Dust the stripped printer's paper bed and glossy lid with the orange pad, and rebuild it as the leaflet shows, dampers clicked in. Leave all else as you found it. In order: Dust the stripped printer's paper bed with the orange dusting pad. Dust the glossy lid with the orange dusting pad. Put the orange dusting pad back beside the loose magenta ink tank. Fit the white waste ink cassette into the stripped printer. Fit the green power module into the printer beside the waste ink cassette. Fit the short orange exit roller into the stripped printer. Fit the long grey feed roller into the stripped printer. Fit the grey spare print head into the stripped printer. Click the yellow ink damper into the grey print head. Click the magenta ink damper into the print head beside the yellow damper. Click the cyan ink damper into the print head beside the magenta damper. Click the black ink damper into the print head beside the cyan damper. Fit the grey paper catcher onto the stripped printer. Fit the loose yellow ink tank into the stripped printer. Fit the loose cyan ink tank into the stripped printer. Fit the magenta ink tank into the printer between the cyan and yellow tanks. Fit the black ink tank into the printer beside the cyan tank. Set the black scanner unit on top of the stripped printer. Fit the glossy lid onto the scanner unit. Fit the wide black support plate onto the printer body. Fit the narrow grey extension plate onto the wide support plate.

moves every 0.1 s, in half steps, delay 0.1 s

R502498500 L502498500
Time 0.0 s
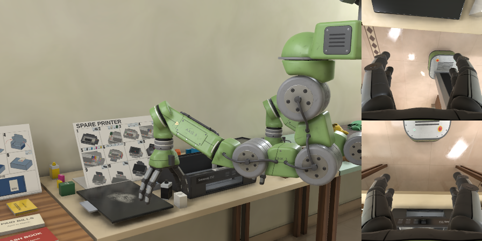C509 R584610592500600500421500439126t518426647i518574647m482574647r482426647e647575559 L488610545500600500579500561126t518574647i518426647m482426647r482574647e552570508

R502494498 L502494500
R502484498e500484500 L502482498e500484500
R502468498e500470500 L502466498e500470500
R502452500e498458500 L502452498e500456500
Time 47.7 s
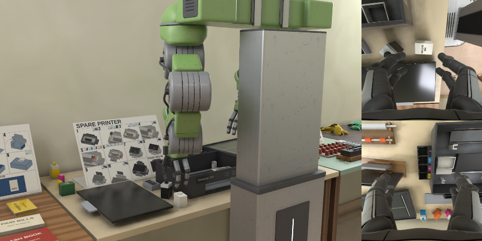C509 R571588696500600500418500443126t518426647i518574647m482574647r482426647e580548622 L496616594500600500548500412066t519541647i518459646m482459647r482541647e504558517

L502500496
hold
hold
L500500498
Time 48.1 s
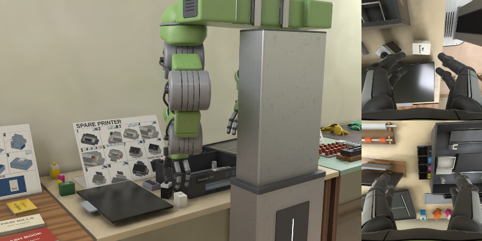C509 R571588695500600500418500443126t518426647i518574647m482574647r482426647e580548622 L496616593500600500548500412066t519541647i518459646m482459647r482541647e504558517

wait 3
L500512498500502500500
L498528500
L498546500
L498556500
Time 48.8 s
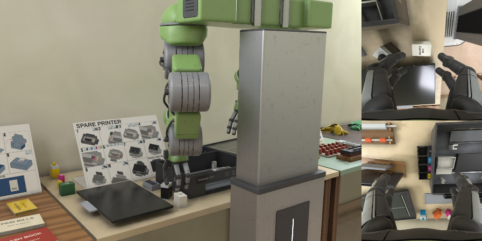C509 R572588695500600500418500443126t518426647i518574647m482574647r482426647e580548622 L496622594500600500547500412066t519541647i518459646m482459647r482541647e504560517

L500548500
L500534498
L500518498
L500510498
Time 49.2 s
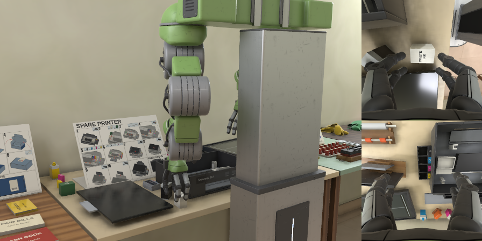C509 R571588696500600500418500443126t518426647i518574647m482574647r482426647e580548622 L496629594500600500547500412066t519541647i518459646m482459647r482541647e504562517

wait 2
L500500496
hold
Le500530502
hold
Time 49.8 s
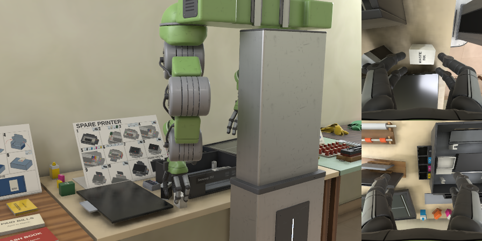C509 R571588695500600500418500443126t518426647i518574647m482574647r482426647e580548622 L496630594500600500547500412066t519541647i518459646m482459647r482541647e504563517

Lt500494500i500506500m500506500r500494500e500522504
Lt500489500i500511500m500511500r500489500e500516504
Re500498500 Lt500488500i500512500m500512500r500488500e500514502
Lt500496499i500506499m500506499r500494499
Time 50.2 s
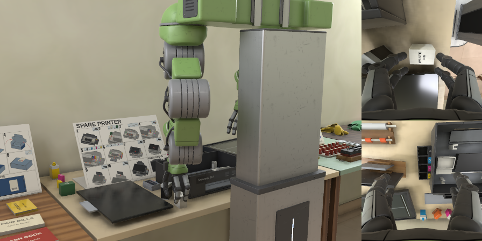C509 R571588696500600500418500443126t518426647i518574647m482574647r482426647e580548622 L496630594500600500547500412051t519533647i518466646m482466647r482534647e504566517

Lt500485496i500522495m500521494r500479494
Lt500473490i500538485m500536485r500464485
Lt500466485i500546477m500541478r500459478
Lt500470488i500541482m500521489r500479489
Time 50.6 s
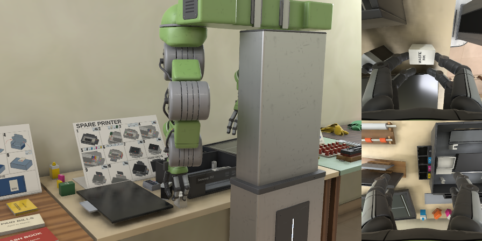C509 R571588695500600500418500443126t518426647i518574647m482574647r482426647e580547622 L496630594500600500547500412043t519529646i518470646m482494638r482506638e504567517

L500494498t500473491i500537486m500509498r500491498
L500484498t500480495i500528492m500500503r500500503
L500470498t500485497i500521495m500494504r500506504
L500458498t500489498i500517497m500491504r500509504
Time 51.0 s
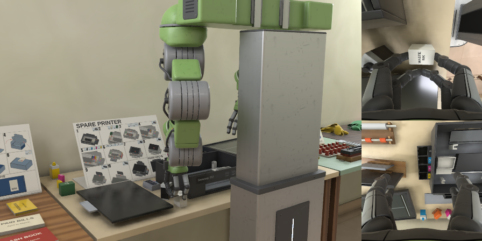C509 R571588695500600500418500443126t518426647i518574647m482574647r482426647e580547622 L496628594500600500547500412044t519529646i518469646m482493641r482507641e504566517

L500458498t500491498i500514497m500489503r500511503
L500470500t500492499i500511498m500490503r500510503
L500482498t500494499i500510498m500492502r500508502
L500490498t500494499i500508499m500494502r500506502
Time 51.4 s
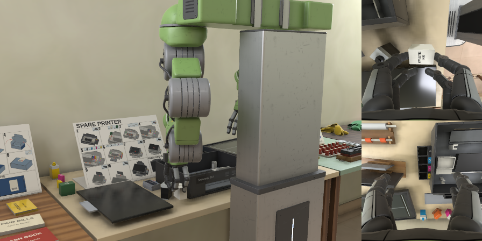C509 R572588695500600500418500443126t518426647i518574647m482574647r482426647e580547622 L496621594500600500547500412045t519530647i518469647m482482645r482518645e504563517

L500492498t500494499i500507499m500495501r500505501
hold
Li500509499m500499500r500501500
Lt500492498i500512497m500503499r500497499
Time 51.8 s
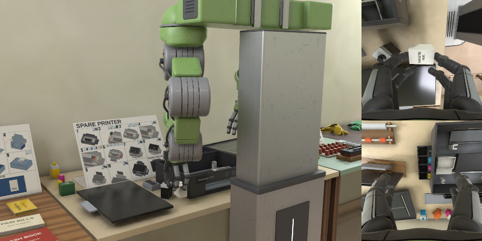C509 R571588695500600500418500443126t518426647i518574647m482574647r482426647e580547622 L496620594500600500547500412046t519530647i518468647m482476646r482524646e504563517

Lt500490497i500515496m500506498r500494498
Lt500490498i500515497
Li500514497
Lt500491498i500513497m500500501r500500501
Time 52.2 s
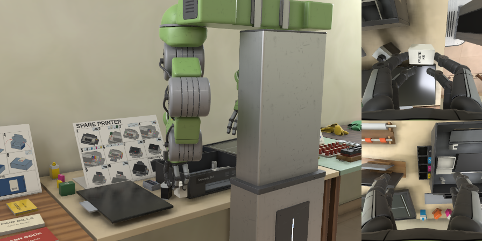C509 R571588695500600500418500443126t518426647i518574647m482574647r482426647e580547622 L496620594500600500547500412045t519530647i518469647m482482644r482518644e504563517

L500498498t500492498i500511498m500498501r500503501
L500486498t500494498i500509498m500496501r500504501
L500470498t500494499i500508499m500496501r500504501
L502442500500504500500t500495499i500507499m500496501r500504501
L502424502500510500500t500491498i500512497m500502499r500498499
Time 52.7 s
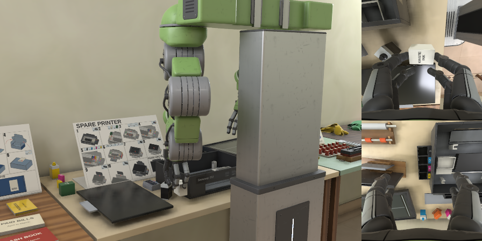C509 R571588695500600500418500443126t518426647i518574647m482574647r482426647e580547622 L496616594500600500547500412046t519530647i518468647m482478645r482522645e504561517

L503422508500520500500t500489497i500516496m500506498r500494498
L503440512500530500500t500488497i500517496m500507498r500492498
L505464516498536500500m500505499
L505484516498540500500t500490498i500515497m500501500r500499500
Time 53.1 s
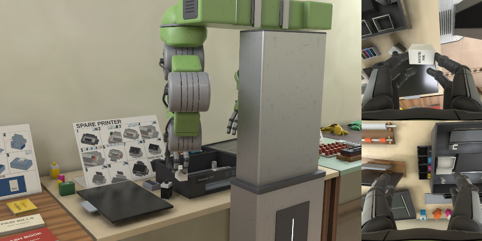C509 R572588695500600500418500443126t518426647i518574647m482574647r482426647e580547622 L496602596500600500532500405045t519530647i518469647m482483644r482517644e503556521

L506496519500540500500t500491499i500513498m500497501r500503501
L507500517500540500500t500493499i500510498m500495502r500505502
L507500517500540500500t500494499i500509499m500494502r500506502
L505498516500540500500t500495499i500508499m500495501r500505501
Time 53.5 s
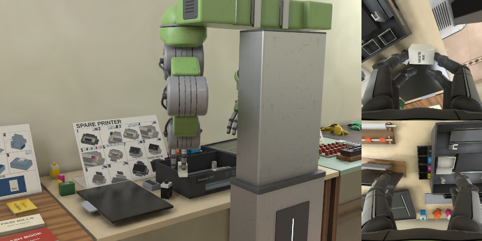C509 R571588696500600500418500443126t518426647i518574647m482574647r482426647e580547622 L498601600500600499504499400045t519530647i518468647m482480645r482519645e503557526

L505498516502540500500i500507499m500496501r500504501
L505500516502540500500t500496499m500497500r500503500
L505500516500540500500i500507499r500503500
L505498516500540500500r500501500
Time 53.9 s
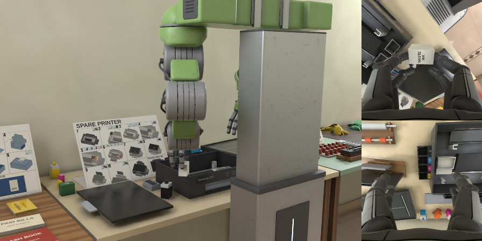C509 R572588695500600500418500443126t518426647i518574647m482574647r482426647e580547622 L499601604499600500476500403046t519530647i518468647m482476646r482524646e503558530

L505498516500540500500t500492498i500512497m500504499r500496499
L505498516500540500500t500488497i500517495m500509497r500490497
L507498517500540498500t500487497i500519495m500511497r500489497
L507500517500540498500t500488497i500517496m500506498r500494498
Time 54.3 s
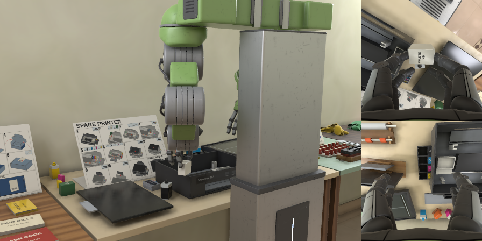C509 R572588696500600500418500443126t518426647i518574647m482574647r482426647e580547622 L499601607499600500452499412045t519530647i518469647m482479645r482521645e503559533

L505500516500540500500t500490498i500514497m500500501r500501501
L505498516502540500500t500492498i500511498m500495502r500505502
L505498516502540500500t500493498i500510498m500493502r500507502
L505498516500540500500t500494499i500508499m500494502r500506502
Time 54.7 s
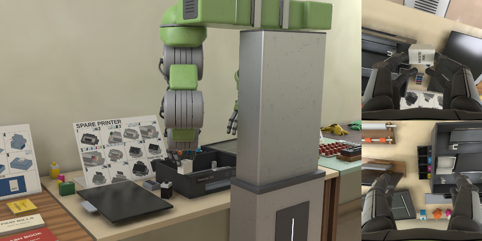C509 R572588696500600500418500443126t518426647i518574647m482574647r482426647e580547622 L501601612500600500427500432045t519530647i518469647m482482645r482518645e503561538

L505500516500540500500t500495499i500507499m500495501r500505501e500498520
L505500516500540500500t500494499i500509498m500498500r500502500e501492516
L505498516502540500500t500493499i500510498m500500499r500500499
L507498517502540500500t500491498i500513497m500504499r500496499
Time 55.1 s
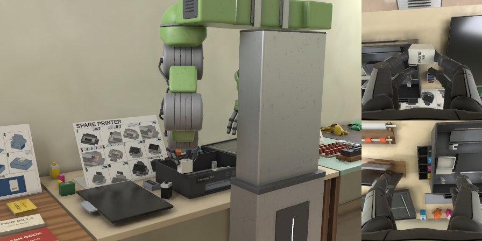C509 R572588696500600500418500443126t518426647i518574647m482574647r482426647e580547622 L502601615500600500412500452046t519530647i518468647m482477646r482523646e503560541

L507498517500540500500t500488497i500516496m500507498r500493498e500498520
L505498516500540500500i500517496r500493498e500496522
L505498516500540500500t500490498i500515497m500503500r500497500e500496520
L505500514500540500500t500492498i500512497m500498501r500502501e500496518
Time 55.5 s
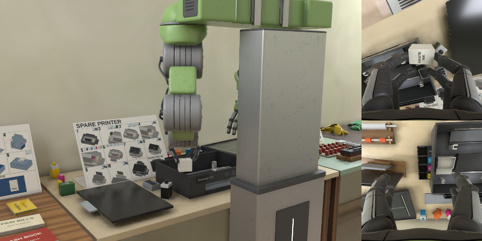C509 R572588696500600500418500443126t518426647i518574647m482574647r482426647e580547622 L503601620500600500402499483045t519530647i518469647m482483644r482516644e503560546

L505498516502540500500t500493499i500510498m500495502r500505502e500496520
L505500516502540500500t500494499i500509498m500494501r500506501
L505498516500540500500t500495499i500508499m500495501r500505501
L505498514500540500500i500507499m500496501r500504501
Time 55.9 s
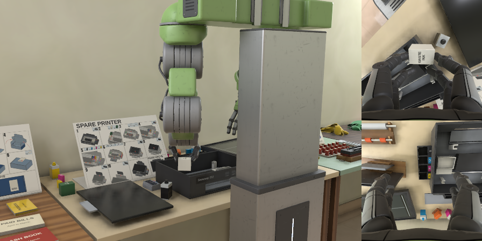C509 R572588695500600500418500443126t518426647i518574647m482574647r482426647e580547622 L504601623499600500401499511046t519530647i518468647m482478645r482521645e503560550

Re500502502 L505498514500540500500i500508498m500499500r500501500e500494518
L505498516500540500500t500492498i500512497m500504499r500497499
L505498516500540500500t500490498i500514497m500506498r500494498
L505500516502540500500i500515497m500506499r500494499
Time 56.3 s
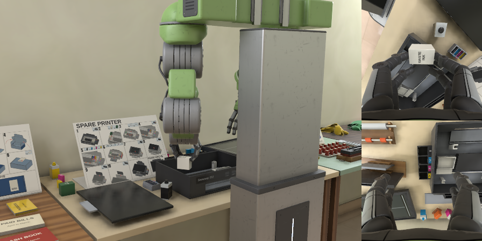C509 R572588696500600500418500443126t518426647i518574647m482574647r482426647e580547622 L505601627499600499407500536045t519530647i518468647m482477646r482523646e503559553

L505498516502540500500i500514497m500503499r500497499
L505498516500538500500t500492498i500512498m500499500r500501500
L505502516500540500500t500493498i500510498m500496501r500504501
L505510516500540500500t500494499i500509499m500495502r500505502
